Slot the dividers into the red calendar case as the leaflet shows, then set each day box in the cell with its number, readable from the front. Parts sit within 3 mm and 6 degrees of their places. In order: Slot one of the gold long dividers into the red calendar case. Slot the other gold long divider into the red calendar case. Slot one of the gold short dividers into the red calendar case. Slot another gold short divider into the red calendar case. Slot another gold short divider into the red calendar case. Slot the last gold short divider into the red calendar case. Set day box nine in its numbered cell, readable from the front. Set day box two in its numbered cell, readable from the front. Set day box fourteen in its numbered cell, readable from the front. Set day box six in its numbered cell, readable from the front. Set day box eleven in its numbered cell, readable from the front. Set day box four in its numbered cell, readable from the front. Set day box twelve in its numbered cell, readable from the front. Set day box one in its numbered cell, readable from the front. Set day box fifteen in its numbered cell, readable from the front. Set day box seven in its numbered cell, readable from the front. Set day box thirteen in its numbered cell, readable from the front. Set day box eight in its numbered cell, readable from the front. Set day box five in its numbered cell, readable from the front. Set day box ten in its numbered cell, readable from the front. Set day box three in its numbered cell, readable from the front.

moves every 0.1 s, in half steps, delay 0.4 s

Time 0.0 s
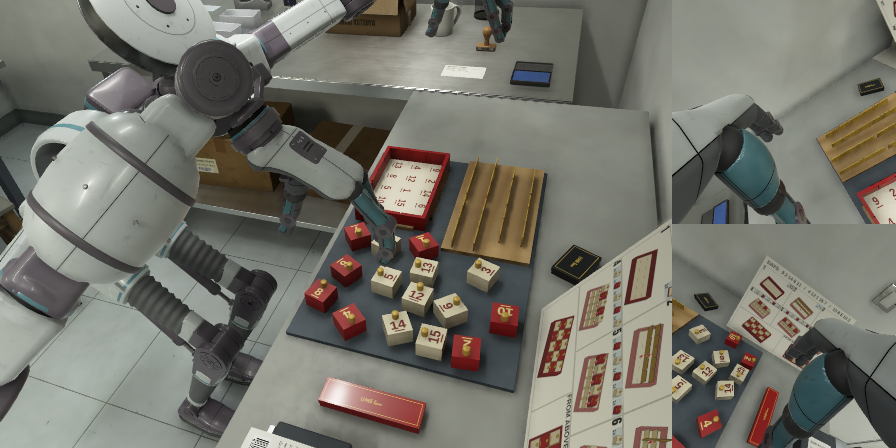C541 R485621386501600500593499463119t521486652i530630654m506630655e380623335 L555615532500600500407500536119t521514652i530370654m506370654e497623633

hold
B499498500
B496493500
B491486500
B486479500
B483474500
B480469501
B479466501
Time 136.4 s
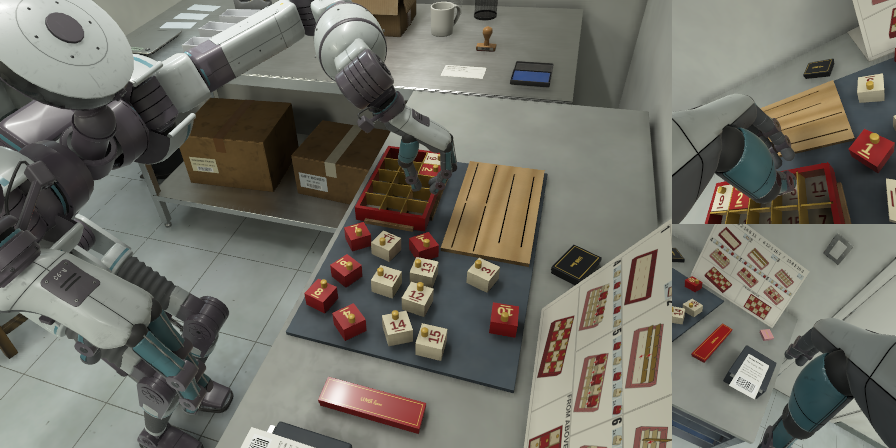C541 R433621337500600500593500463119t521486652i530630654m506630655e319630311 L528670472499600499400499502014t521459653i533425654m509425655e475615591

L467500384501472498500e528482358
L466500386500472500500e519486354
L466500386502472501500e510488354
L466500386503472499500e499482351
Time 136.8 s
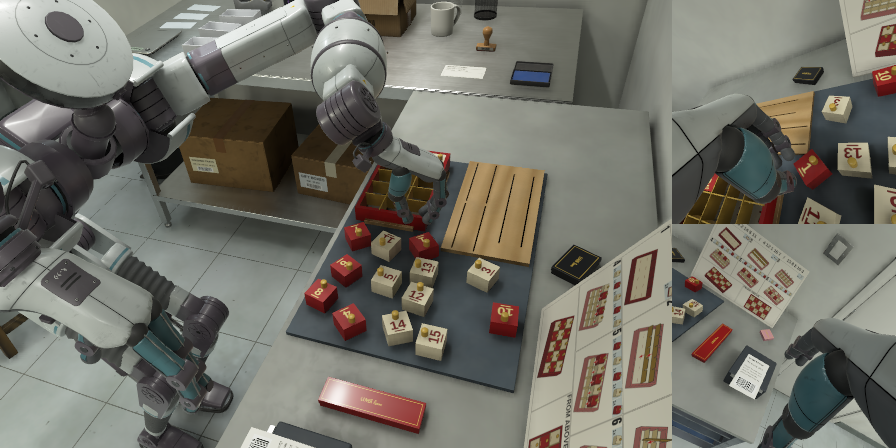C541 R433621337500600500593500463119t521486652i530630654m506630655e319629311 L520670448499600498402498480014t521459653i533425654m509425655e487608563

L466504386501472498500e484466354
L467506393500474500500e477474363
L472510411500476500500e481498387
L481512433500482500500e486512413
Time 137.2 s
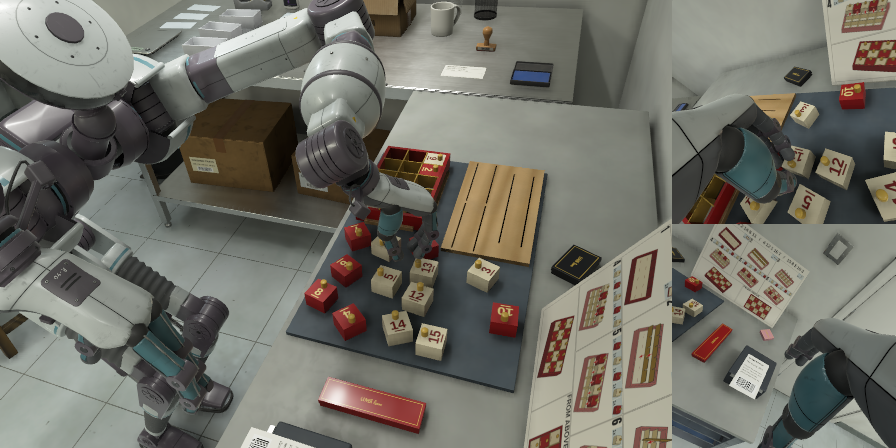C541 R433621337500600500593500463119t521486652i530630654m506630655e319630311 L513669424499600499408499460014t521459653i533425654m509425655e491605532

L490510460498490499500
L497504483
L499500497
hold
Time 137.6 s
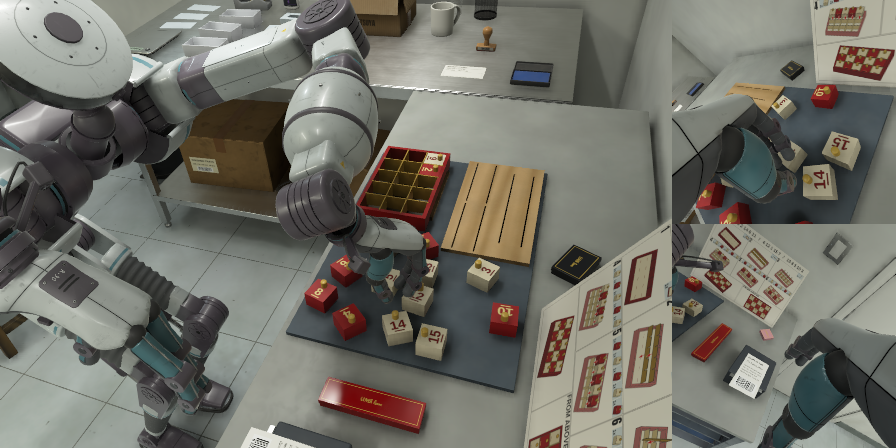C541 R432622337500600500593500463119t521486652i530630654m506630655e319629311 L506671402499600499418499443014t521459653i533425654m509425655e486602500

hold
L501500498
L501502498
L500508500
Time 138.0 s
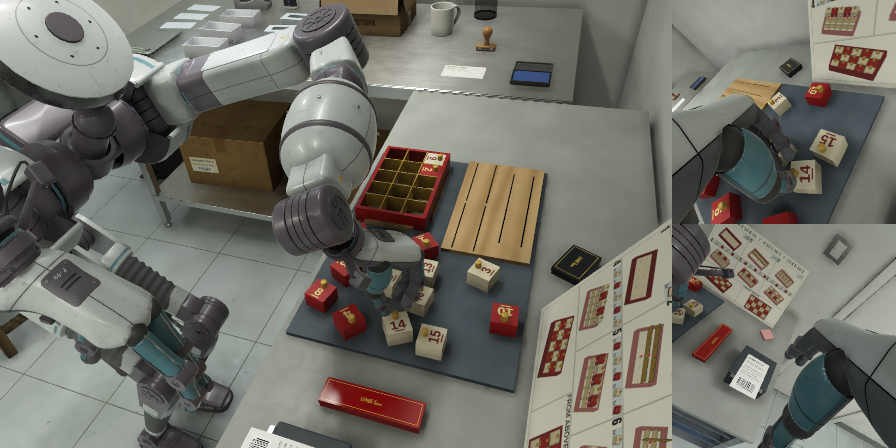C541 R433621337500600500593500463119t521486652i530630654m506630655e319629311 L506672400500600498419499442014t521459653i533425654m509425655e486603497

L500516500
L501522498
L501524498
L500520500
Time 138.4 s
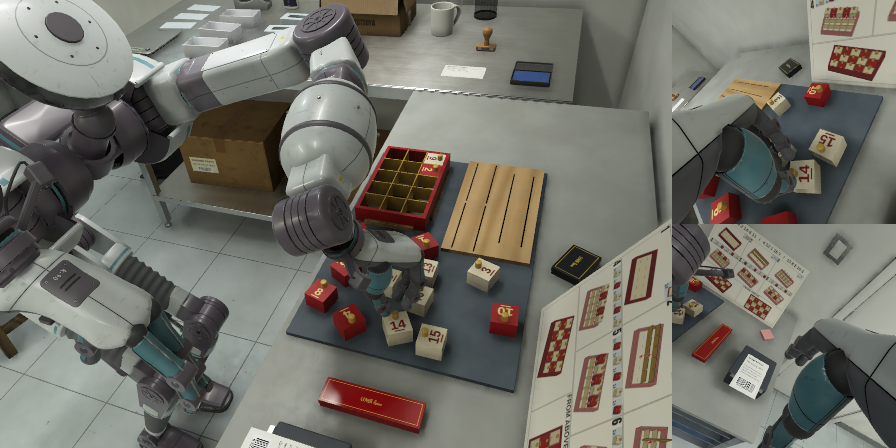C541 R433621337500600500593500463119t521486652i530630654m506630655e319629311 L506672399500600498419499442014t521459653i533425654m509425655e486603497

L500512500
L500506500
hold
Lt500497500m500503500
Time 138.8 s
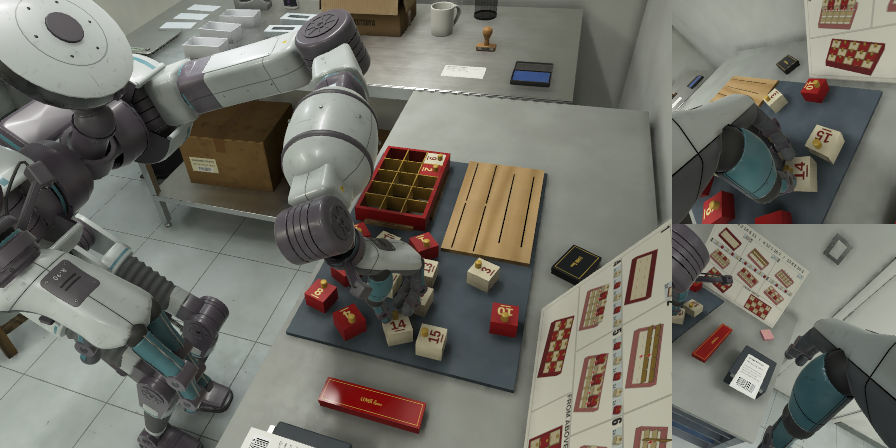C541 R433622337500600500593500463119t521486652i530630654m506630655e319630311 L506677399500600498419499442014t521459653i533425654m509425655e487606497

Lt500495500i500503501m500505500
Lt500495500m500505500
Lt500494500i500504500m500506500
Lt500495500i500506500m500506500
Lt500500499i500506500m500501500
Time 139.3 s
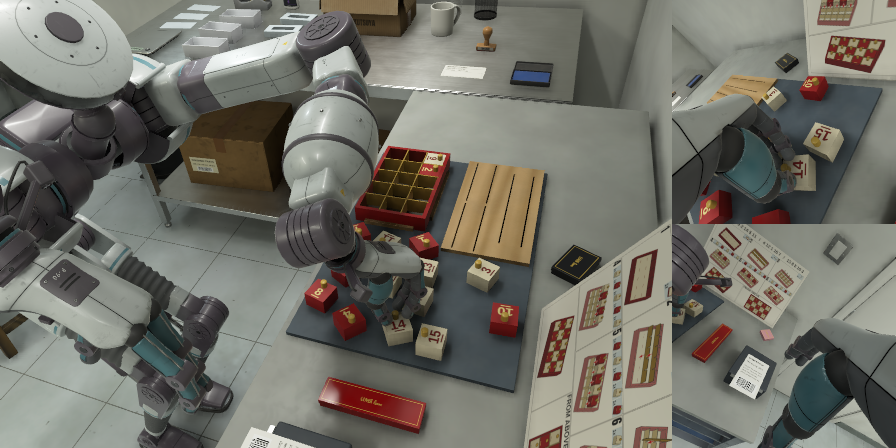C541 R432621337500600500593500463119t521486652i530630654m506630655e319629311 L506678399500600498419499442012t521458653i533425654m509426655e487606497

Lt500501499i500506500m500500499
L500502500t500495499i500501499m500504498
Lt500491498i500501499m499506498
Lt501489497i499501498m499506498
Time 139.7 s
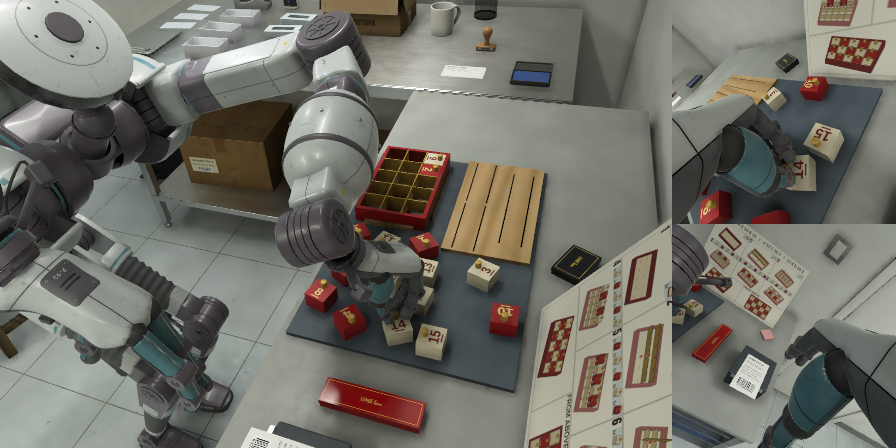C541 R433621337500600500593500463119t521486652i530630654m506630655e319629311 L506677399500600498419499442003t521454654i534430655m509431656e487606497

Lt500492498i499501499m499505498
hold
hold
L500494500
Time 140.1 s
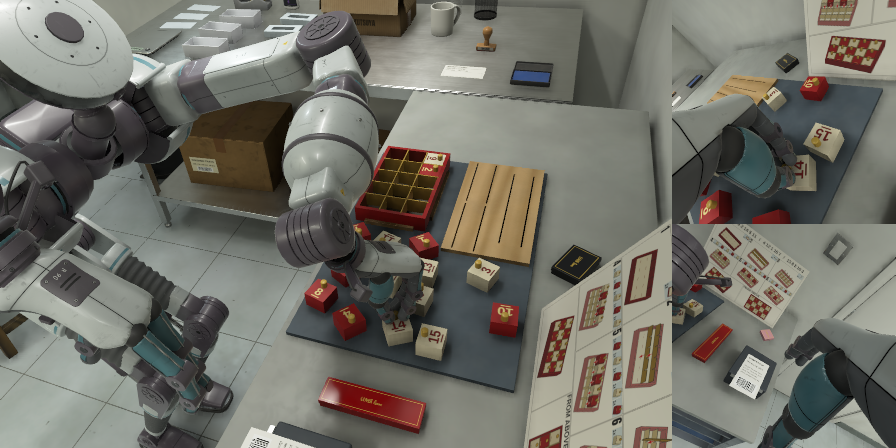C541 R433621337500600500593500463119t521486652i530630654m506630655e319629311 L506677399500600498419499442001t522454654i534433655m509432655e487606497

L500484500
L500462500e493476501
L500444504503502499500e490466506
L502438514503510499500e492460525
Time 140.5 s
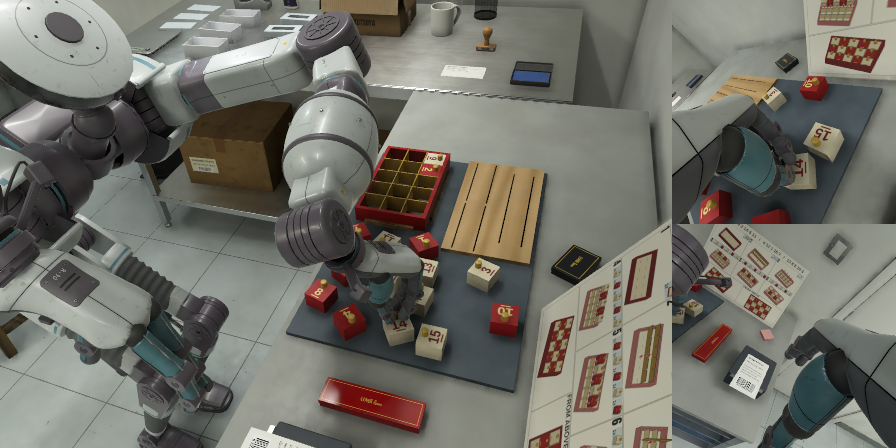C541 R433621337500600500593500463119t521486652i530630654m506630655e319630311 L506677399500600498419499442000t522452653i533432654m509432655e487606497

L508446529500520500500
L516466554500534500500
L523486578500548500500
L526498593499560502500t500492498i500503499m500505498e516502652
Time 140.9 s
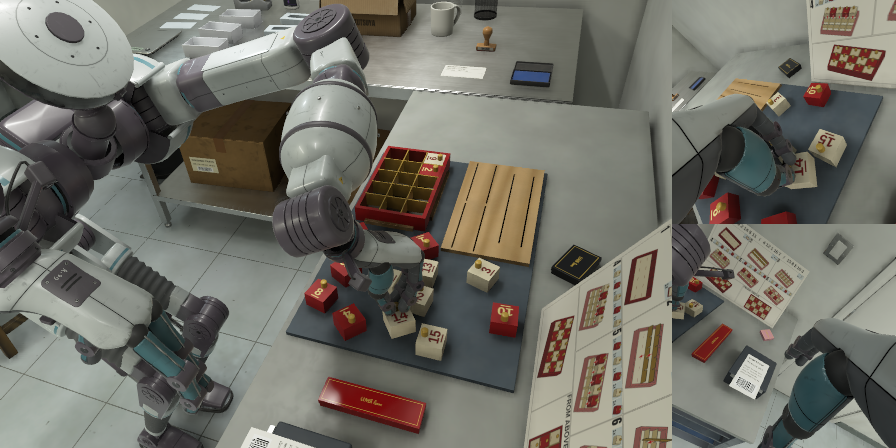C541 R433621337500600500593500463119t521486652i530630654m506630655e319629311 L506671399500600499418500442000t522452653i533432654m509432655e486602498

L529498601497566501500e507508670
L528498602497568501500t500491497e497518676
L528500602499566502500i499503499e489532675
L528500602499566502500e478540669
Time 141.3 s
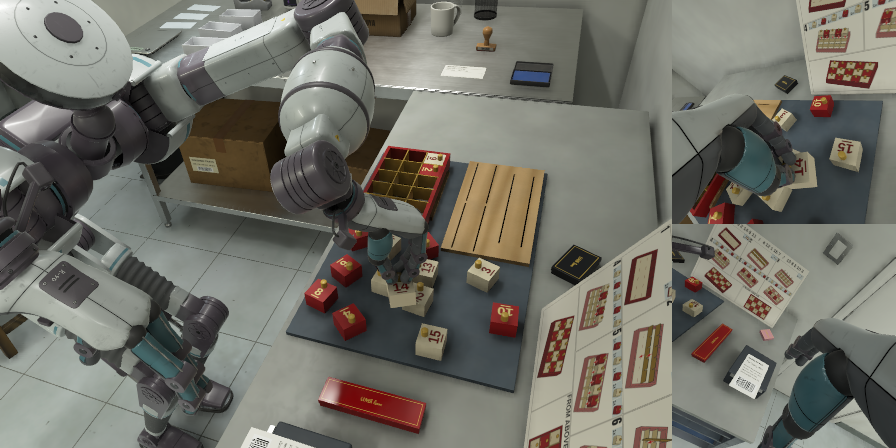C541 R432622337500600501593500463119t521486652i530630654m506630655e319630311 L509663409500600500407500463000t522452653i533432654m509432655e488598514

L530500603497568501500e467548664
L530500603497568501500e458552655
L530502603497568501500e454556638
L529502601499566502500e452552619
